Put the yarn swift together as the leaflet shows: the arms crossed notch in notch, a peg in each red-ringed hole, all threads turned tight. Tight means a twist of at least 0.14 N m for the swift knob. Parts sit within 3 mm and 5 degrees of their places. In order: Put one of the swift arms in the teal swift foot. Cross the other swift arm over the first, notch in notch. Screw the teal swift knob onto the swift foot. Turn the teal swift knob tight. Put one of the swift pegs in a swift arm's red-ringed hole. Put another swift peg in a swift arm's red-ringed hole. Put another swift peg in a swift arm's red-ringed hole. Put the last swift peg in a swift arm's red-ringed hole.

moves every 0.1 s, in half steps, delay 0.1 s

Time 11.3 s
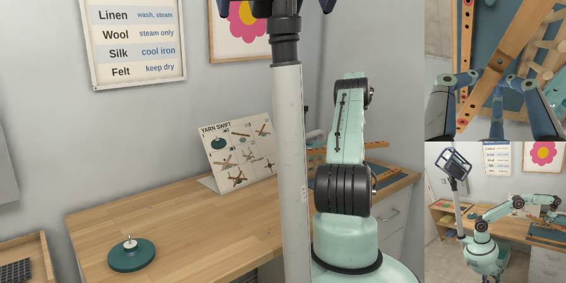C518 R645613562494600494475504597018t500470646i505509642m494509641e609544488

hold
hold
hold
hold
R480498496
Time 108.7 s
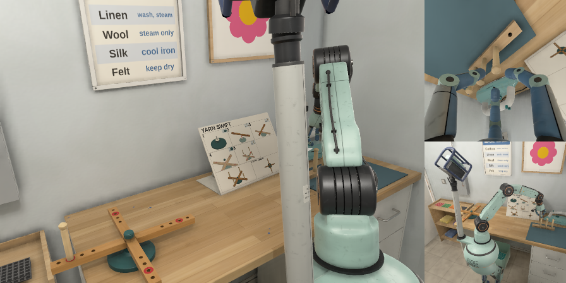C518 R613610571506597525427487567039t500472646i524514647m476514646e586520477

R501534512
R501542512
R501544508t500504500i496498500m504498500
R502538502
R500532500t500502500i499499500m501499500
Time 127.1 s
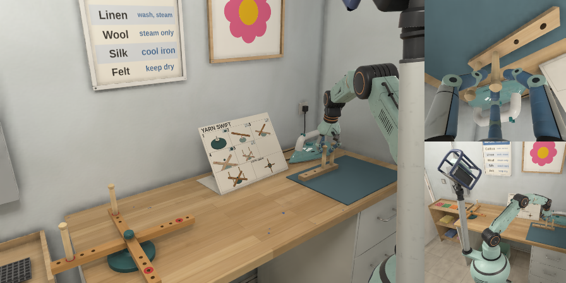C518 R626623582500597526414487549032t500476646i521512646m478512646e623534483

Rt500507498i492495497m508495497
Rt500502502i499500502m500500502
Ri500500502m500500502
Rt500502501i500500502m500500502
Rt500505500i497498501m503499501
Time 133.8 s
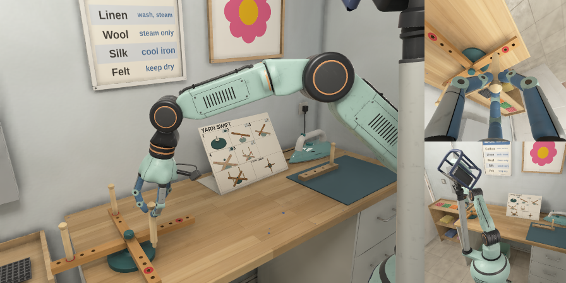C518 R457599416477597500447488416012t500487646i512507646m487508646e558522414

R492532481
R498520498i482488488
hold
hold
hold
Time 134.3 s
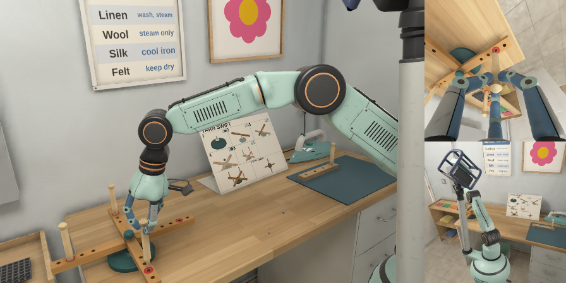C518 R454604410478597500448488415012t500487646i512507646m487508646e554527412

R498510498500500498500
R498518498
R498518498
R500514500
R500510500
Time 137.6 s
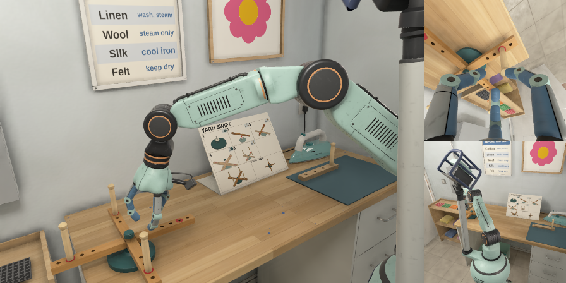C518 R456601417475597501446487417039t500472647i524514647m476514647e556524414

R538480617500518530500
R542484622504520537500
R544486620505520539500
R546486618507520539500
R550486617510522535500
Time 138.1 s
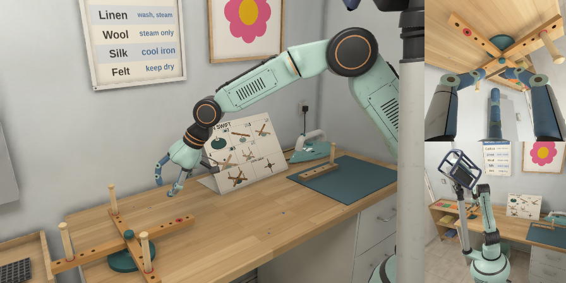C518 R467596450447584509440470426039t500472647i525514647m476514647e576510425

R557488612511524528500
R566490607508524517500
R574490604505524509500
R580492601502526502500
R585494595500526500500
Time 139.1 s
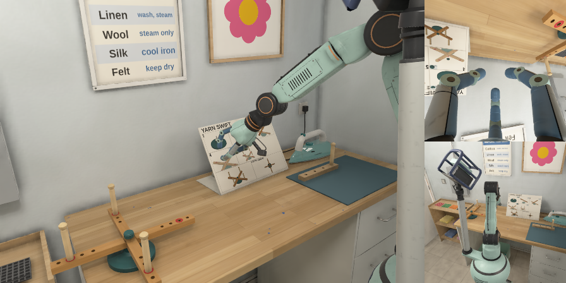C518 R511591501445573542418463457039t500472647i525514647m476514647e601499430

R610500572499528496500
R608500570500528498500
R608500570500528498500
R612500572500528496500
R612502572500528496500
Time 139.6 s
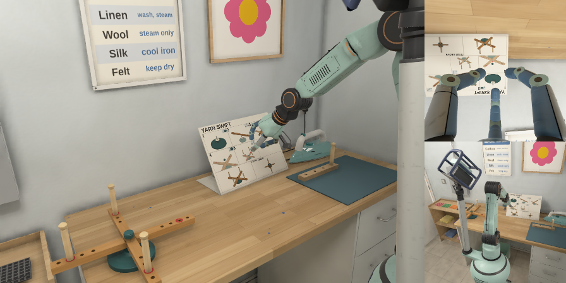C518 R540591520459574553409464480039t500472647i525514647m476514647e609497428

R610502570502528496500
R610500570502528496500
R610502570500528496500
R610504572500528496500
R610508572500526496500
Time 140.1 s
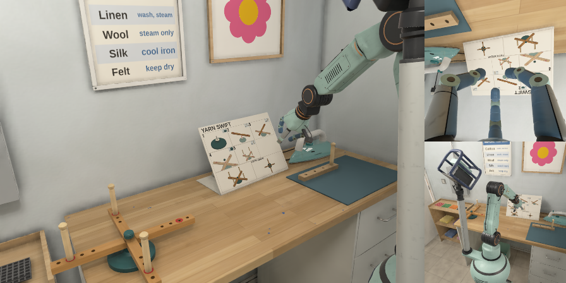C518 R570592538475574563406466503040t500472647i525514647m476514647e613497431

R612510572497526496500
R612514574487526492500
R610516574479526491500
R608520574473524493500
R606522573468522494500
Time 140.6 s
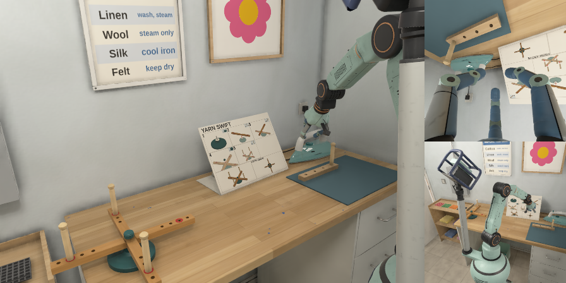C518 R601595557493582557408472528040t500472647i525514647m476514647e615502443

R606526573466520496500
R604530573468520498500
R600530571472518501500
R595528566477514503500
R577528560486510502500
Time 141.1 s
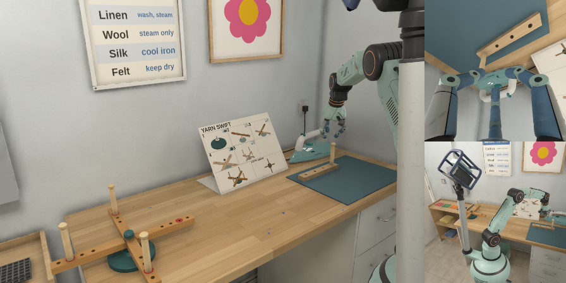C518 R629603576501595531415485550040t500472647i525514647m476514647e622518470

R554530555494506501500
R521528543
R500522530
R494512517
R497504506500500500500
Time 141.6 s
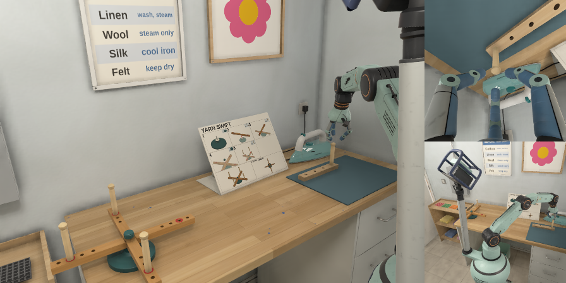C518 R638610587501597526417487554040t500472647i525514647m476514647e629536484

R500500500
hold
hold
hold
R501518508
R500536514
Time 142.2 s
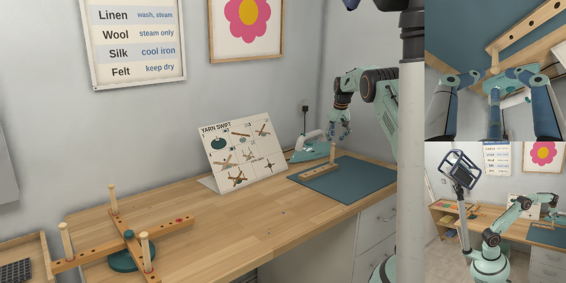C518 R638610587501597526417487554040t500472647i525514647m476514647e629537485

R501546512
R501546508t500505500i495498500m504497500
R500540502t500505498i495497498m505497498
R500532500t500504500i496498500m503498500
R500518500t500506498i494496498m506496498
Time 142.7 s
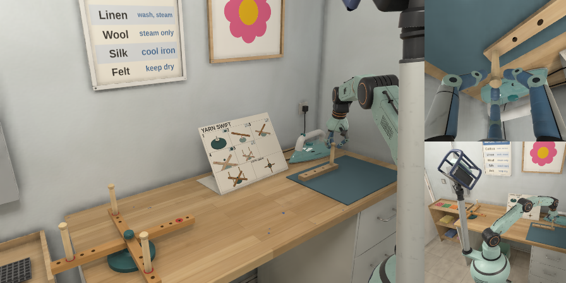C518 R638622590501597526417487554031t500477646i521512646m480512646e629543488

Rt500500501i500500501m500500501
hold
Rt500503501i498499501m502499501
hold
Rt500505500i496498500m504498500
Rt500505500i496498500m504498500
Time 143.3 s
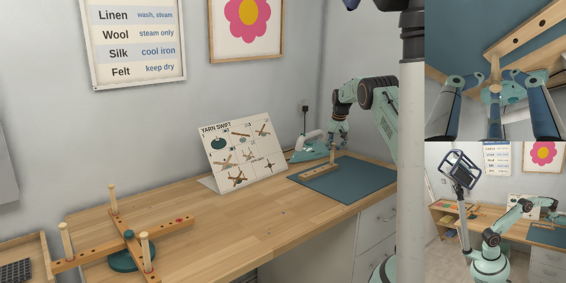C518 R638623590501597526417487554023t500481647i518510647m483510647e629544489

Rt500505500i496498500m504498500
Rt500505500i496498500m504498500
Rt500501499i498499499m501499499
Rt500506496i491495495m509495495
Rt500512493i484490490m516490490
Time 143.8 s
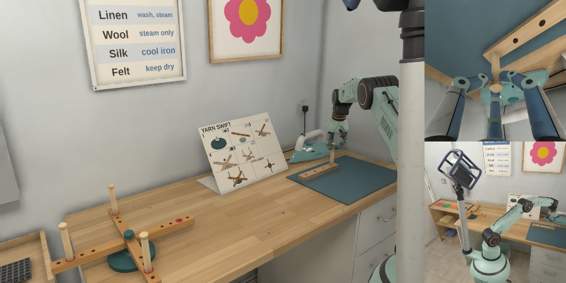C518 R638623590501597526417487554015t500486647i514508647m486508647e629544489

Rt500516491i480488487m520489487
Rt500515492i481489488m519489488
hold
hold
R500488500
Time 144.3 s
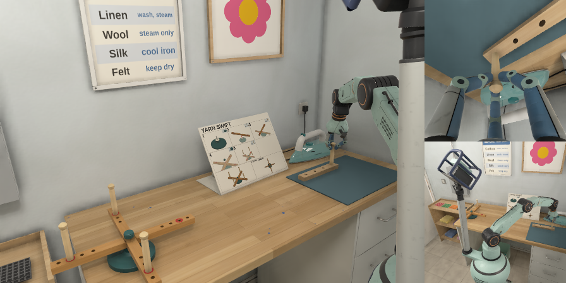C518 R638623590501597526417487554012t500487646i513507646m488507646e629544489

R500476500
R500470500
R500468500
R500466502
R500466500
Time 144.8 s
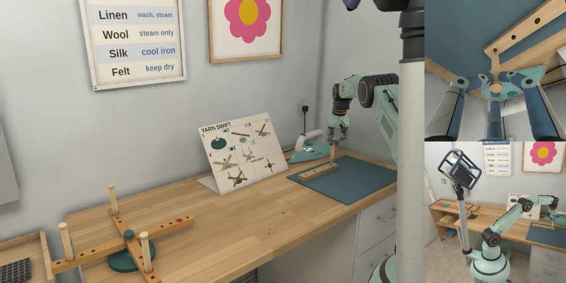C518 R638616590501597526417487554012t500487646i513507646m488507646e629542488

R500478500
hold
hold
hold
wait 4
R508490485
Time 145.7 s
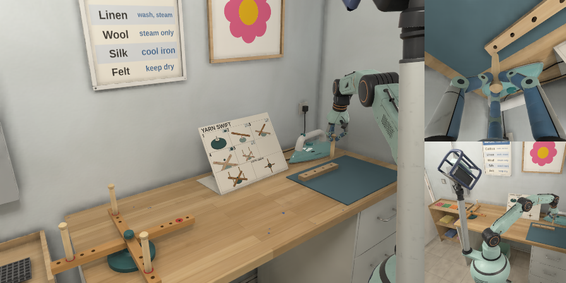C518 R638613590501597526417487554012t500487646i513507646m488507646e629541487

R512478465
R503464446502498498500
R482460433504494497500
R444460429511488495500
R412466433519484496500
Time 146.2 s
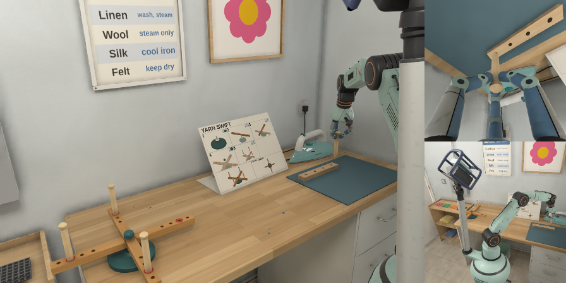C518 R637605578502596529415486551012t500487646i513507646m488507646e628527477

R393470435525482497500
R389474434529480497500
R389478434530480500500
R391482434530478502500
R393486435526476503500i480490488m517489489
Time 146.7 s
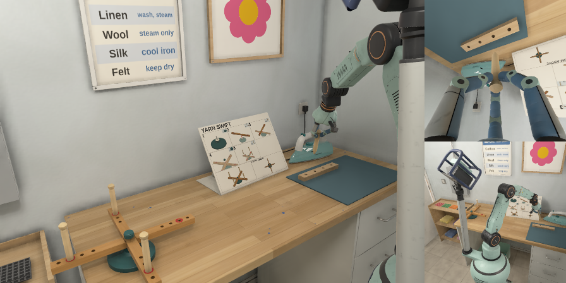C518 R607598561497585553407478530012t500487646i513507646m488507646e617506452

R389490432522476505500
R391496432513476506500
R393498433505474505500
R391500432500472504500
R391502432498472502500
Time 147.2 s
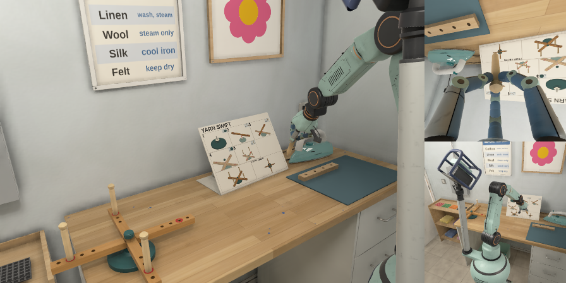C518 R577595543481576563404472504012t500487646i513507646m488507646e613499436

R389500432498472502500
R386500430498472502500
R387500432496472501500
R389502432496472501500
R389502432498472504500
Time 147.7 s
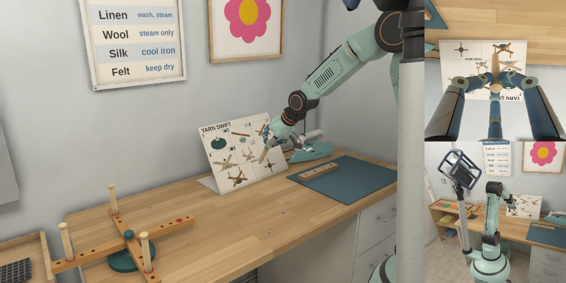C518 R548595524465576554406471480012t500487646i513507646m488507646e610498431

R387500432498472504500
R385500432496472501500
R388502430494472497500
R388502428489472491500
R390502426482474484500
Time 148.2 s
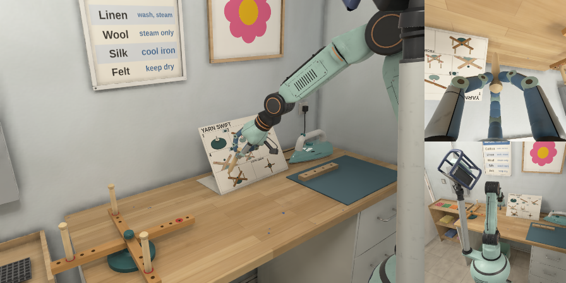C518 R518596506453578541414470458012t500487646i513507646m488507646e603499431

R390502426478476479500
R390504424477476475500
R395506423477476471500
R397506421480478469500
R401506421485482474500
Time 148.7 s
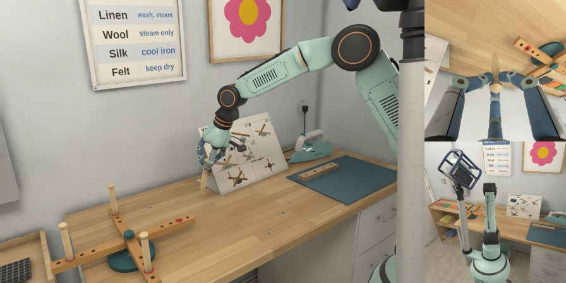C518 R489597484467593516419480445012t500487646i513507646m488507646e585508435

R407508424491484479500
R423516436494488487500
R442524451497492494500
R465530470498496498500
R485532488
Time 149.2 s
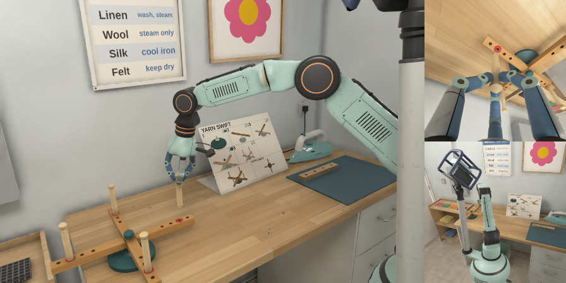C518 R469601467480598506423488437012t500487646i513507646m488507646e563523434

R498520498
hold
hold
R500508502500500498500
R500518502500500496500
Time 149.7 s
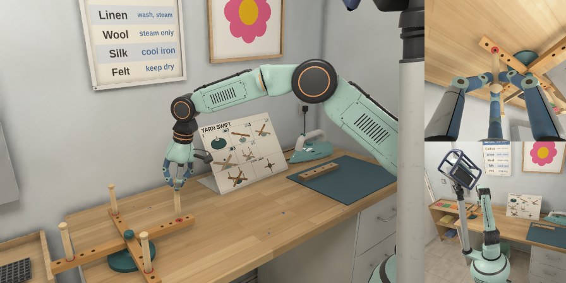C518 R468605466480598506423488437012t500487646i513507646m488507646e561525434

R500518500
R500514498
R500512500
R500510500t500514493i481489488m517489489
R500510500
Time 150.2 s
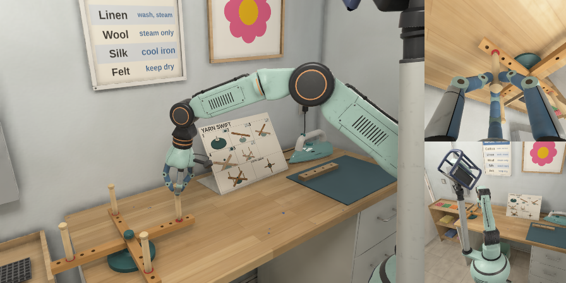C518 R468609466481598506423489437012t500487646i513507646m488507646e559527435

R500510500
hold
R500502500
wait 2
R500506500
R500512500
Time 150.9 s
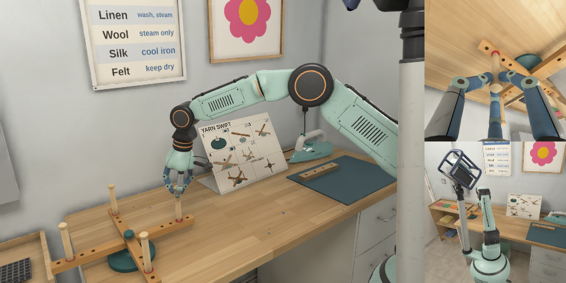C518 R468611466481598506423489437012t500487646i513507646m488507646e559527435

R500514500
R500512500t500511494i485491491m513492492
Rt500504499i495497498m505497498
R500502500t500499500i501501500m499500500
Rt500497500i503502500m497502500
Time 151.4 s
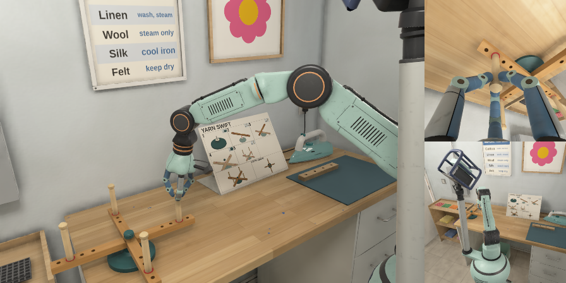C518 R468614466481598506423489437013t500486646i513507646m487507646e559528435

Rt500495500i504502500m496502500
Rt500489500i509505500m491505500
Ri507504500m493504500
Rt500494500
hold
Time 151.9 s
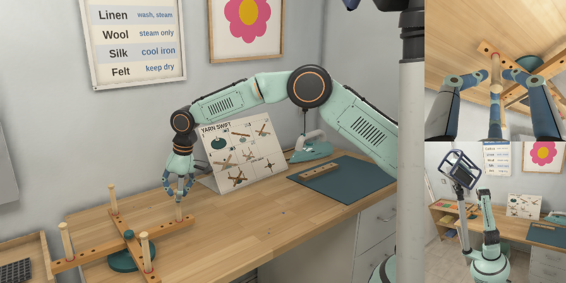C518 R468614466481598506423489437032t500476646i521512646m480511646e559528435

hold
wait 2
R502482500498498500500t500493500i506504500m494504500
R502464500498494502500
R504452499497486506500
R508452497497478510500
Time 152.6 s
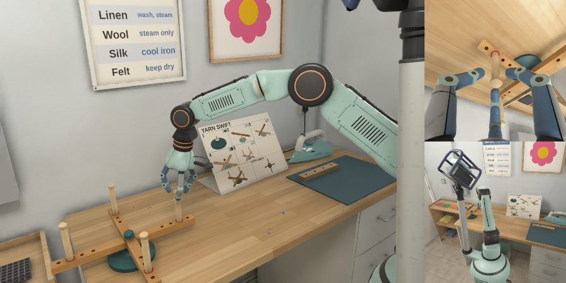C518 R468610466481598505424488436045t500469647i526515646m474515646e560527435

R513448496498470514500
R515450494498464516500
R519450494498460518500
R521452493498462520500
R524454489500464520500
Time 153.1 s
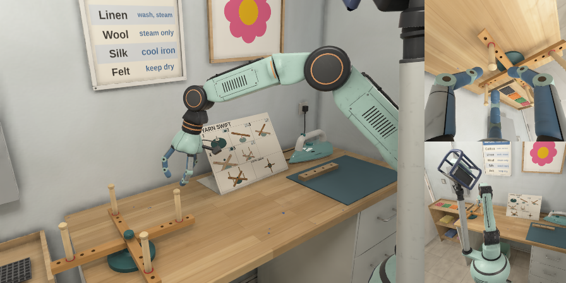C518 R471596464468595496448479417049t500467647i529516646m472516646e570517435

R526458489502466516500
R526462489502470514500
R523464491503476512500
R519470490505482507500
R515476492504486502500
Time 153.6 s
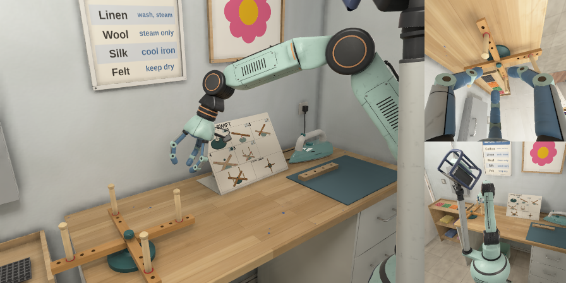C518 R477585461456589486478475406049t500467647i529516646m472516646e581509433

R507488495
R502498500500498500500
hold
R500500500
hold
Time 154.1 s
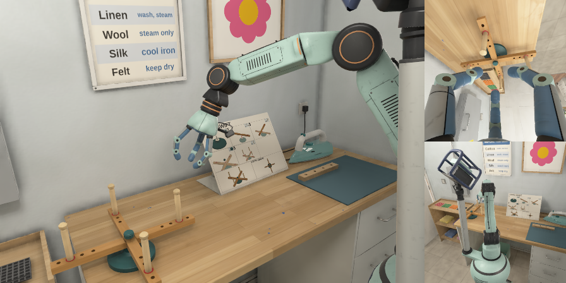C518 R479582460456588485485476404049t500467647i529516646m472516646e584507432

hold
hold
hold
hold
hold
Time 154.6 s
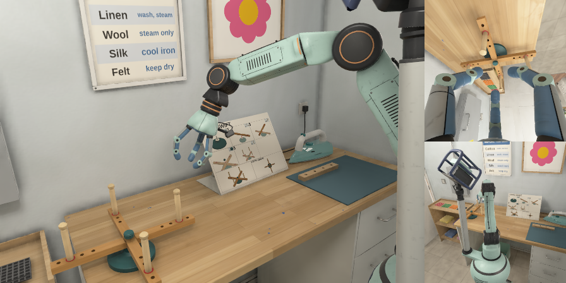C518 R479581460456588485485476404049t500467646i529516646m472516646e584507432

done
